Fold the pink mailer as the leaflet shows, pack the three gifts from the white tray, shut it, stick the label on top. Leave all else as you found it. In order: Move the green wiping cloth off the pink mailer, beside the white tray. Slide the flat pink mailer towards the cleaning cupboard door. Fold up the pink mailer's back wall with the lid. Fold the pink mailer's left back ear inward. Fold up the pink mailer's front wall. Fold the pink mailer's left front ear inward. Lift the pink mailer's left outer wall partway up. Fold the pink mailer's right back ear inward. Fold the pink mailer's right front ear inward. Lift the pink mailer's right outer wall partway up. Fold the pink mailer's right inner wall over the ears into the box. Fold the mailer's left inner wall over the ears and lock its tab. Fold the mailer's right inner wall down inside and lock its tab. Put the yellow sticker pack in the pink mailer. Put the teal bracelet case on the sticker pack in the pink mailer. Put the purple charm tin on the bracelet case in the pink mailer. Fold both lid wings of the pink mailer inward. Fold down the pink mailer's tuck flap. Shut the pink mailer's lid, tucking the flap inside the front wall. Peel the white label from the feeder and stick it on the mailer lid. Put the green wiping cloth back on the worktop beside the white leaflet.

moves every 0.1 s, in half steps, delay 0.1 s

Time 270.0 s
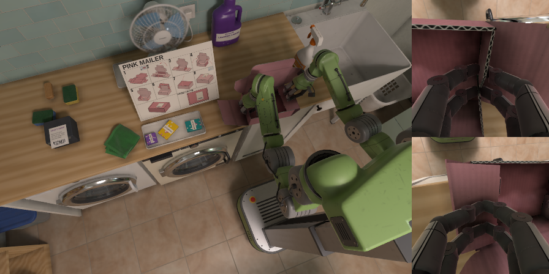C568 R612756411474596493407473476000t518499644i518508648m482509648r482502643e664714350 L561768399491599508403493475000t517506647i518493646m482492645r482505646e580722320

hold
hold
Rt501520486i500459470m500459470r500530477
R497500501t501514491i500467479m500467479r500523485
Rt500508494i500476486m500476486r500514491
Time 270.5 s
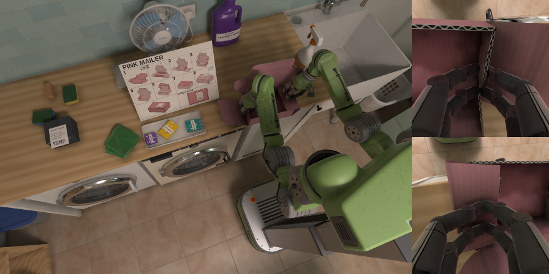C568 R612756411475597493406474477000t518499644i518507648m482509648r482501643e663713350 L561768399491599508403493475000t517506647i518493646m482492645r482505646e580722320

Rt500501498i500487493m500486493r500504497
Rt500496500i500496498m500494497r500497501
Rt500508495i500481489m500479488r500513493
Rt500520488i500466476m500464475r500528480
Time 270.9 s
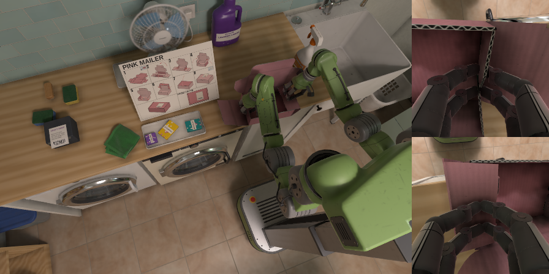C568 R612755412475597493406474477000t518495644i518506647m482509647r482498644e663713350 L561768399491599508403493475000t517506647i518493646m482492645r482505646e580722320

Rt500526483i500460468m500458467r500536472
R498500499503500492500t500523486i500464473m500461472r500532477
R499500497507502481500t500511495i500478487m500476486r500516491
R499498497510502472500t500494502i500501499m500498498r500494502
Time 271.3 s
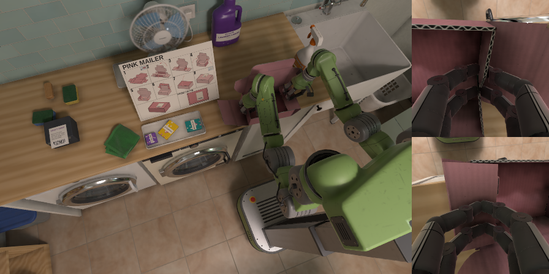C568 R612756412479598494405478476000t518497643i518506646m482508647r482500642e662713350 L561768399491599508403493475000t517506647i518493646m482492645r482505646e580722320

R501498498511500470500t500488503i500510501m500507500r500485504
R501498498510500472500t500488502i500510501m500508500r500485503
R501496498509500474500t500490502i500511501m500509501r500488502
R503496499507500479500t500494501i500508501r500493501
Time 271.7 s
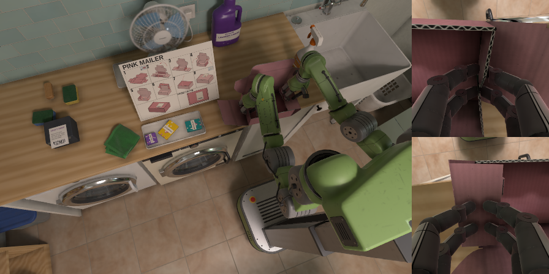C568 R613755411500600502403501476011t518485646i518513646m482514647r482487646e657711350 L561768399491599508403493475000t517506647i518493646m482492645r482505646e580722320

R503498499507500487500t500496501i500509501m500505500r500494501
R503498499505500493500t500495500i500510500m500505500r500494500
R504500499504500495500i500509500
R504500499t500496500i500509500m500505500r500495500
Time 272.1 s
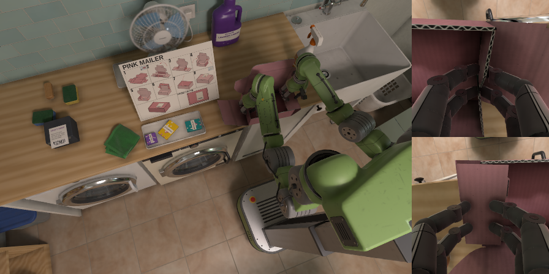C568 R614754412509599506403511476027t518479647i518522647m482521647r482479647e655710350 L561768399491599508403493475000t517506647i518493646m482492645r482505646e580722320

R504500499502500501500t500497500i500508500
R504500499504500501500t500495500i500509500m500505500r500495500
R506500500503500503500i500508500
R506500500502500507500t500495500i500509500m500505499r500495500
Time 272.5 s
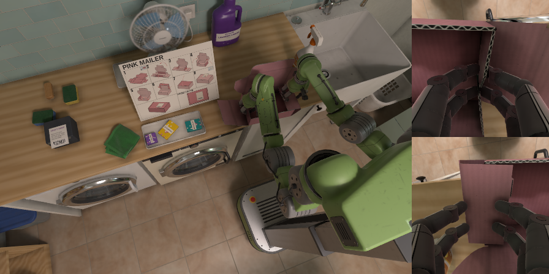C568 R616754412509599508403511476039t518474647i518529646m482526647r482474647e656711349 L561768399491599508403493475000t517506647i518493646m482492645r482505646e580722320

R506502500501500509500r500496500
R507504498500500513500t500495500i500507500m500506500r500494500
R507504498498500518500
R508508501496500524500t500495500i500507501m500506500r500494500
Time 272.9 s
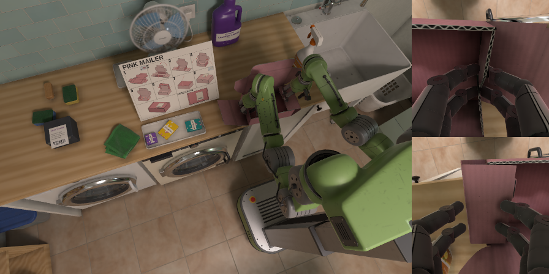C568 R617755412500600508403502476052t518469647i518536646m482531646r482469647e659713347 L561768399491599508403493475000t517506647i518493646m482492645r482505646e580722320

R510510501496500528500i500505501m500504500r500496500
R508510501495500532500t500496500i500504501m500504500r500496500
R506512500495500532500t500497500m500503500
R504512499495500532500i500501500r500498500
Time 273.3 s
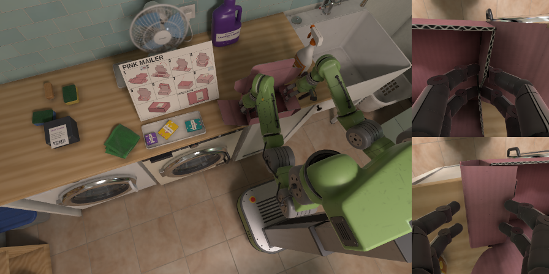C568 R618757412478597505405480477062t518464647i518542647m482536647r482464646e665717344 L561768399491599508403493475000t517506647i518493646m482492645r482505646e580722320

R501512498492500533500i500499500
R498510499494500530500i500497500
R494508498496502522500i500496500
R489506496500502513500i500496500m500499500
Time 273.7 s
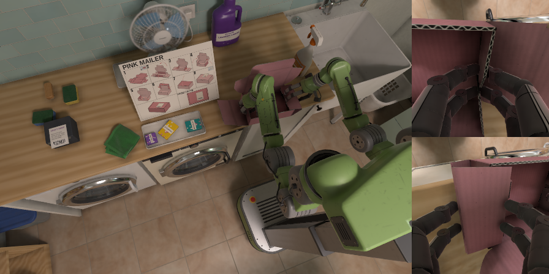C568 R618759412457590501412458478062t518463647i518541647m482537647r482463646e670720341 L561768399491599508403493475000t517506647i518493646m482492645r482505646e580722320

R485506495t500504500i500496500m500495500r500505500
R481506493501500496500t500509499i500489499m500487498r500514498
R479508495503500492500t500514497i500482497m500480496r500521496
R477508494504500489500t500513497i500481496m500483496r500519496
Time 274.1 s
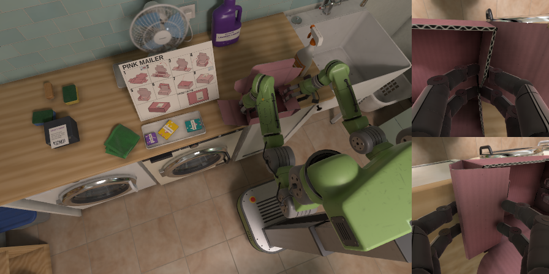C568 R615760411455589502413456479054t518466646i518537647m482531646r482466646e671722340 L561768399491599508403493475000t517506647i518493646m482492645r482505646e580722320

R475510493503500484500t500508499i500489498m500492499r500512498
R475514493502500482500t500506500i500492499m500496500r500509499
R477518494502500482500t500504499i500496499m500500501r500508499
R481522493502500484500t500505499i500498500m500500501r500508499
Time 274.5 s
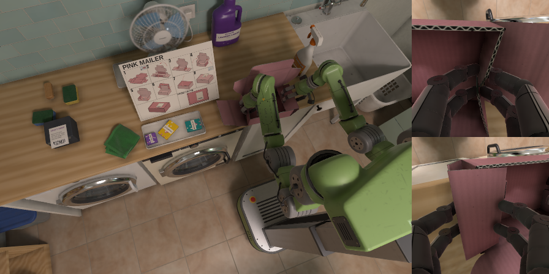C568 R612760410464593505409466478051t518465647i518532645m482527644r482465647e668721341 L561768399490599508403493475000t518506647i518493646m482492645r482506646e580722320

Rt500507498i500497500m500499501r500511498
Rt500512498i500492500m500495501r500518497
Rt500519496i500484497m500487498r500527493
Rt500521495i500480496m500483497r500530491
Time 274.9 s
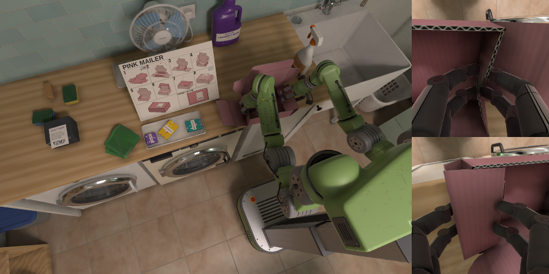C568 R611760410467594506408469477052t518463647i518531644m482525643r482463647e667720341 L561768399490599508403493475000t518506647i518493646m482492645r482506646e580722320

Ri500481496m500484497r500529492
Rt500518496i500483497m500486498r500526493
Rt500516496i500486498m500488499r500524494
Rt500515497i500487499m500489500r500522495
R495516496498498499500t500507499i500494499m500495500r500511498
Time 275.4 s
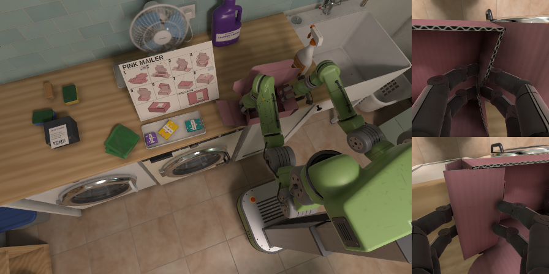C568 R611760410467594506408469477050t518464646i518531644m482525642r482465647e667720341 L561768399490599508403493475000t518506647i518493646m482492645r482506646e580722320

R503508497495498507500t500499500i500499500m500499500r500500501
R509502499493500514500i500501500m500501500r500499500
R513494500493500521500t500498500r500498500
R511490500495500521500
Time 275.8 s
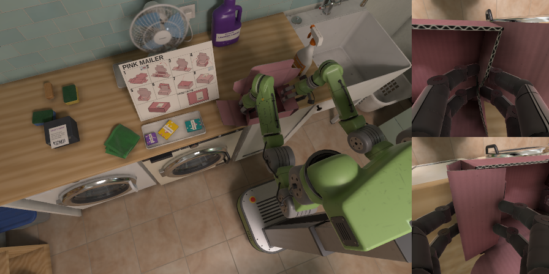C568 R612760410460591503410461478054t518463646i518533645m482526643r482463647e669721341 L561768399491599508403493475000t518506647i518493646m482492645r482505646e580722320

R504492499495500520500
R498498499497500514500t500501500r500501500
R491504497t500502500i500498499r500502500
R486506497
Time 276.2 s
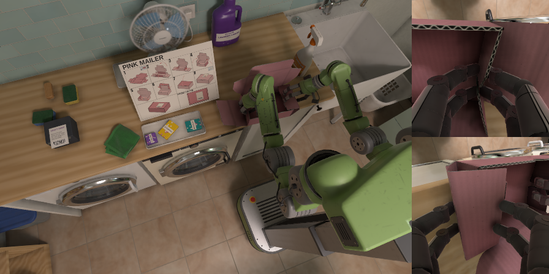C568 R613758410447585500417448480057t518461646i518534645m482526643r482461647e671722340 L561768399491599508403493475000t518506647i518493646m482492645r482505646e579722320

R484508497t500503500i500497499r500503500
R489506496i500496499
R492504497t500504500
Rt500503500i500498501m500503503e498514506
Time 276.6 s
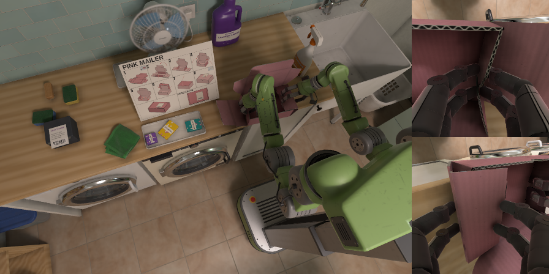C568 R611759410447585500417448480058t518460647i518535645m482527643r482461647e671723339 L561768399491599508403493475000t518506647i518493646m482492645r482506646e580722320

Rt500506499i500493501m500498502r500508499
R496504499500498500500t500509499i500488499m500492500r500513498
Ri500486498m500489498
R496500499500500500500t500505500i500492499m500495500r500507500
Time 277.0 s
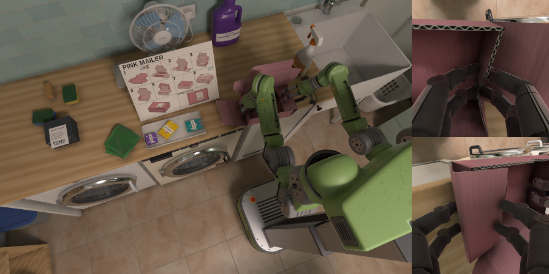C568 R611760410447585500417448479056t518462646i518534646m482528645r482463646e671723340 L561768399491599508403493475000t518506647i518493646m482492645r482506646e580722320

Rt500504500i500498501m500498501r500504500
hold
R498500499499500502500t500502500i500499500m500499500r500502500 L499516496502500501500
R500500500499500504500t500499500i500499499m500499499r500499500 L498516495508500501500
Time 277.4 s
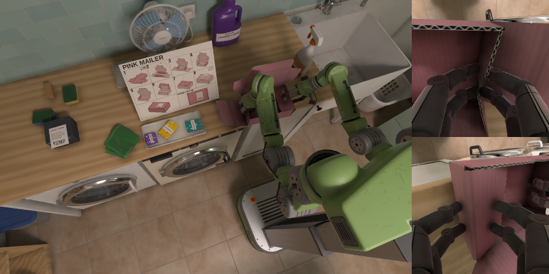C568 R611760410447585500417448479042t518468646i518526646m482521645r482470646e671723340 L561768399491599508403493475000t518506647i518493646m482492645r482506646e580722320

R500498500t500498500i500500499m500501499r500498500 L498514493512500502500i500515494r500485493
R498498499499500502500t500497499i500502499m500502499r500498499 L500514494512500502500
R496500499t500497500i500503500m500503500r500498500 L500514494508500503500
R492502497501500498500t500497500i500504500m500504500r500497500
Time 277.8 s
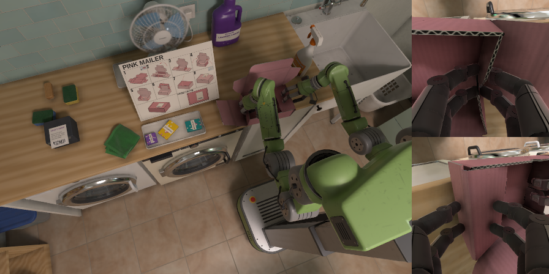C568 R611759410445584499418446480045t518465646i518526645m482521644r482468646e671724340 L561767399489598516403493475000t518506646i518493646m482492645r482506646e580725315

R491502497501500496500t500495500i500509501m500512501r500494500 L499514496
R491504497501500496500t500494500i500509501m500513502r500494500
R492504497501500496500i500508502m500511502r500495501
Rt500497501i500504501m500506501r500497501
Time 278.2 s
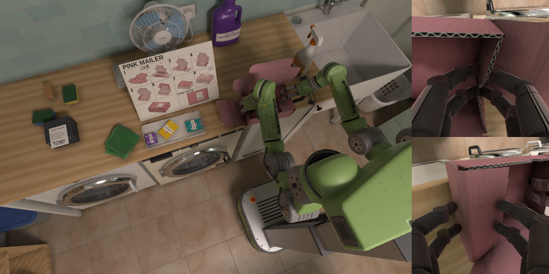C568 R609760409447585500417448479058t518459646i518534646m482531645r482462646e670724340 L561767399489598517403493475000t518506646i518493646m482492645r482506646e581725314

Rt500500501i500503501 Lm500514494r500484492
R499500497i500499500m500499500r500501500
Rt500508499i500490499m500490499r500510499
hold
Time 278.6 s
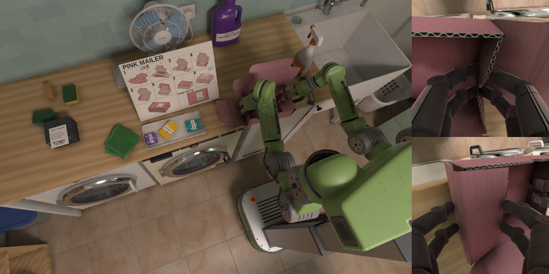C568 R609760409448585500416449479065t518457647i518538647m482537646r482459647e670724340 L561767399489598517403493475000t518506646i518493646m482492645r482506646e581725315

Rt500507499m500492499r500510499
R498502499t500508499i500493499m500493499r500509499
R496502499501500496500i500494499m500494499r500509499
R496502499502500488500t500507500i500494499r500509499
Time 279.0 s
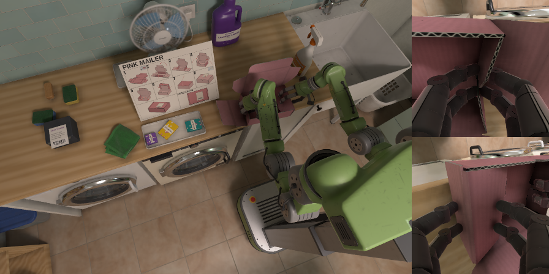C568 R609761409448586500416449479050t518463646i518529646m482526645r482466646e670724340 L561767398489598517403493475000t518506646i518493646m482492645r482506646e581725314

R494504498504500482500m500497500
R492506497505498479500t500502500i500498500m500499500r500503500
R493506495506498477500t500498499i500502500m500501500r500498500
R494504498506500483500
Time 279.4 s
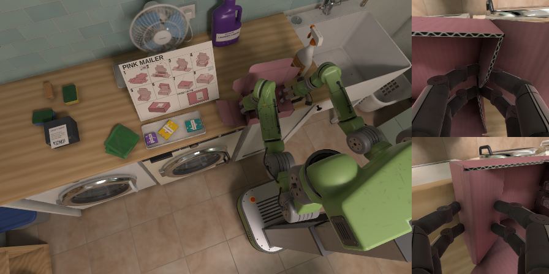C568 R609762409459591502411460478044t518466646i518526646m482523645r482468646e668723341 L561767398489598517403493475000t518506647i518493646m482492646r482506646e581725314

Rt500499500 Li501514495
R501502498
R501502498499500497500r500501500
hold
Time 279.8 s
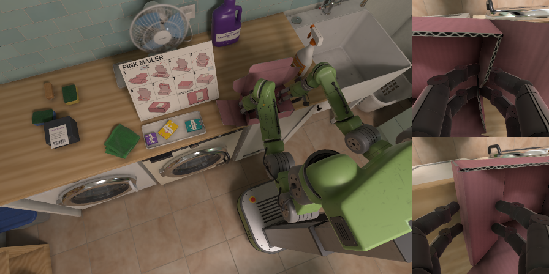C568 R608762409465594505408467477049t518464646i518529646m482524645r482466646e667722341 L560767398489598517403493475000t518506647i518493646m482492646r482506646e581725314

R500500500500500500500
Ri500502501m500504502
R500504500501500492500t500505500r500503500
R502510501501500479500r500504500
